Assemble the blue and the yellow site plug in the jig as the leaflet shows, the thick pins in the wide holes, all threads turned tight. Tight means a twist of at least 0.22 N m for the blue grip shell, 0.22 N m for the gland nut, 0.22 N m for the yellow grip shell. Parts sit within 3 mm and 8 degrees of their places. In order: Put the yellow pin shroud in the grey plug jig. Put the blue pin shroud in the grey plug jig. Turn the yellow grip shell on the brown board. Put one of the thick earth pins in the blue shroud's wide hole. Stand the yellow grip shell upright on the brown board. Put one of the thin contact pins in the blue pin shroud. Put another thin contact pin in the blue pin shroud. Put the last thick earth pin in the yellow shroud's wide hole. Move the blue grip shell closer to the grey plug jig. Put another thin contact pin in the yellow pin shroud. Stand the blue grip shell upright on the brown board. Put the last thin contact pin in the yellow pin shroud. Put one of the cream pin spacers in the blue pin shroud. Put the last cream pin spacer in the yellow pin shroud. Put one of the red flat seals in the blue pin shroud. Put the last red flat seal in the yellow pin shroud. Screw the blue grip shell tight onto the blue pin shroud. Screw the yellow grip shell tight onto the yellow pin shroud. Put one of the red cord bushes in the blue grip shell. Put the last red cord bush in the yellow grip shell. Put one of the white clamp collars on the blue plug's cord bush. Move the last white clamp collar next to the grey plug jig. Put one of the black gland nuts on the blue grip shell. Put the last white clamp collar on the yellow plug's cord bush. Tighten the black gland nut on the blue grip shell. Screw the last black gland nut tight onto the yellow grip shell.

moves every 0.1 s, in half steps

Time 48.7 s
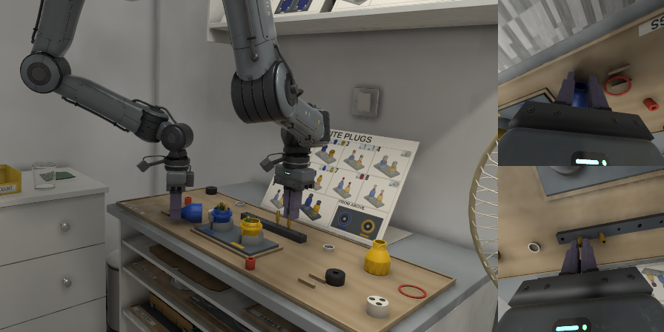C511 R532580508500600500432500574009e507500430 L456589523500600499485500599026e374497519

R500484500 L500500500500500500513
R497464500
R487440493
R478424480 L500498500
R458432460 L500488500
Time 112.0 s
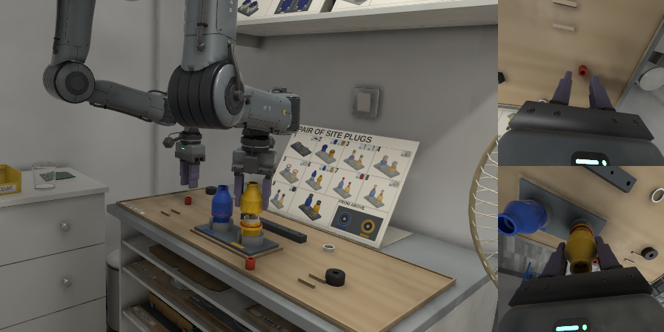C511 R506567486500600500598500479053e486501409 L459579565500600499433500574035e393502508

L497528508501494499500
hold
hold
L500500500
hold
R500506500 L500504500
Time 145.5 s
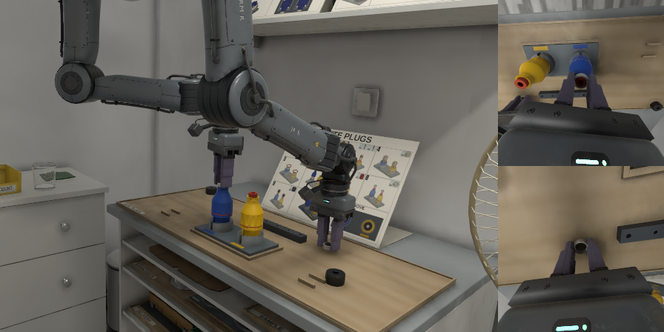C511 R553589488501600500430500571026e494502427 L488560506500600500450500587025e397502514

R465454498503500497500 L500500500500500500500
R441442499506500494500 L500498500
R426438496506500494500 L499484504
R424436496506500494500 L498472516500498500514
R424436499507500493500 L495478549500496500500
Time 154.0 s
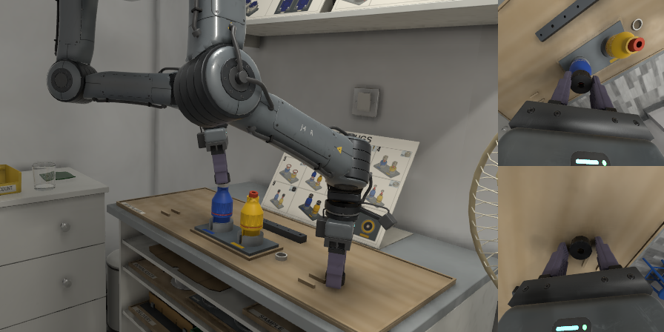C511 R549591446500600500469500405045e490498395 L488557506517599500502500400037e397502506

L503506500498500510500
R500500500500500500463 L501506501498500518500
L500506503500500525500e558498583
R501500501 L501508504501500521500
L499508501500500511500
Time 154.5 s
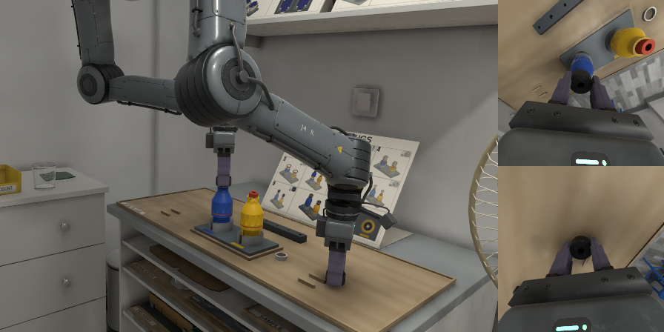C511 R550591446500600500469500405036e490498395 L488559507501600500502500400037e408502520

L497508497
L497508500
L499508501
hold
hold
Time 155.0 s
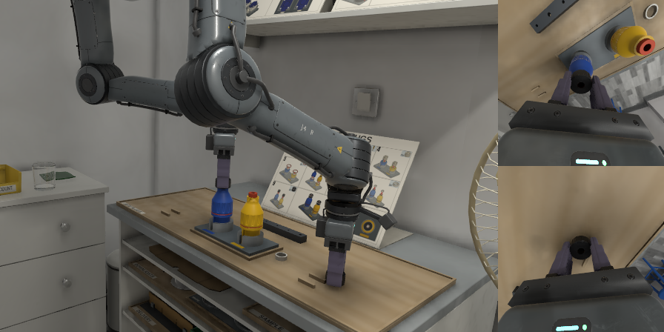C511 R550591446500600500469500405036e490498395 L488560506500600500502500400037e408502519

R500500500500500500516 L499504501500512500500
L500504503500524500500
L499504501500530500500
L496504501500530500500
L497504500501530499500
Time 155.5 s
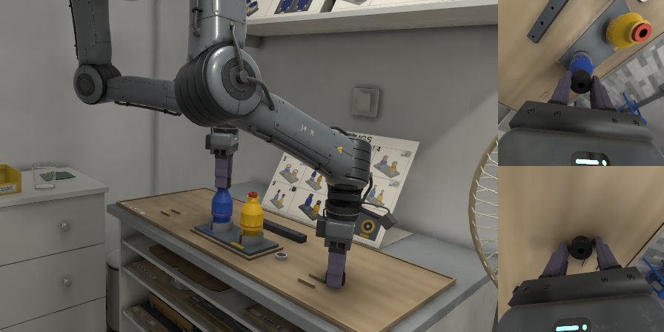C511 R550591446500600500469500405052e490498395 L488560506500600500479500402037e407502518

L496504499501532499500
L499504499500532500500
R499498499 L499504499500530500500
R500486500 L500504497500530500500
R497472503500500500489 L501504499500530500500
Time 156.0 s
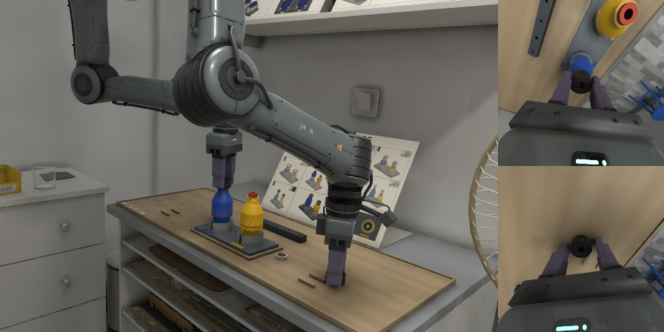C511 R550589446500600500469500405052e490498395 L488560506500600500452500412037e405502518

R490450510500506500500 L500502500500530500500
R481438518500516500500 L501504501500530500500
R460460539500530500500 L501504501500530500500
R443488556500544500500 L500502503500530500500
R434502564500550500500 L499504504501530499500
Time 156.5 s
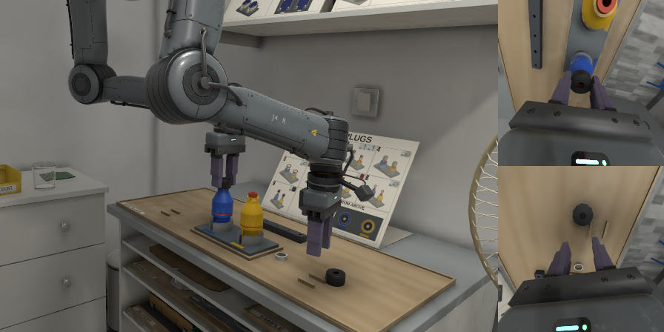C511 R539579456500600500445500416041e479499400 L488560506499600500430499429037e404502518

R433508566500552500500 L499502504501530499500
R437508564500548500500 L499502501500532500500
R444506557500542500500 L500502500500528500500
R459504541500532500500 L499502499501518499500
R474504522500520500500
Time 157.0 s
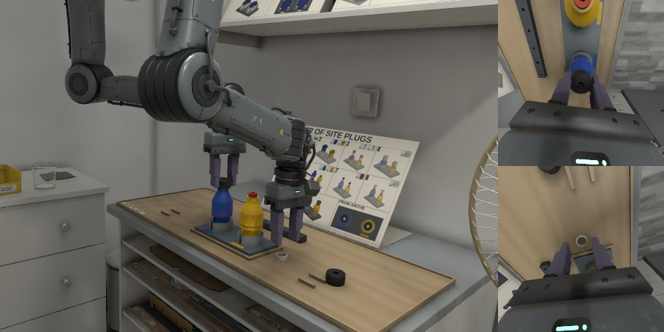C511 R525581470500600500418500443041e477499399 L488560506500600500416500446037e402502517

R490502510
hold
R500500500
R499500501501500501500
hold
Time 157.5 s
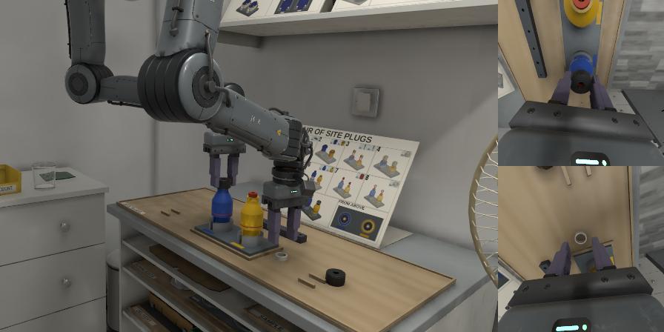C511 R524581471500600500416500445041e477499400 L488560506500600500416500446037e402502518

R500500500500500500500
R500502497 L500502500500500500515
R500514500
R500528503
R501536504
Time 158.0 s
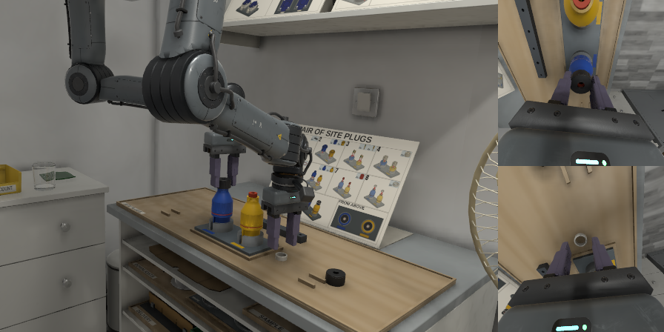C511 R524585472500600500416500445041e479499400 L488560506500600500416500446039e402502518

R501540501
R500532500 L500502500
R500520500500500500460
R500510500
hold
